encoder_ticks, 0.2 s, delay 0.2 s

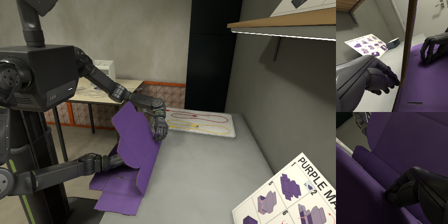R joints 8 36 -62 103 -80 -35 109, 441 -45 829, 68 31 -66, 59 29 75, 0, tips 12 42 101, 18 44 106, 3 43 105, -11 40 103, -23 40 92. L joints 30 33 -37 81 98 -58 -51, 512 94 880, -9 -47 -88, -45 80 -39, 0, tips 11 -45 103, 19 -37 102, 2 -43 107, -10 -38 102, -23 -40 92. Torso joints 772. Base. Camera 655 -718 1392, -10 91 -40, 99 12 3
2137,2457,1341,3223,1142,1647,3286,0,12,42,101,18,44,106,3,43,105,-11,40,103,-23,40,92,2387,2421,1632,2974,3166,1391,1469,0,11,-45,103,19,-37,102,2,-43,107,-10,-38,102,-23,-40,92,772,0,0,2048

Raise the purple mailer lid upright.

2140,2452,1340,3206,1140,1652,3300,0,13,40,102,17,37,104,3,39,104,-10,38,103,-24,40,92,2488,2319,1660,2692,3269,1251,1286,0,10,-38,104,20,-41,104,3,-41,105,-10,-42,102,-23,-44,92,772,0,0,2048
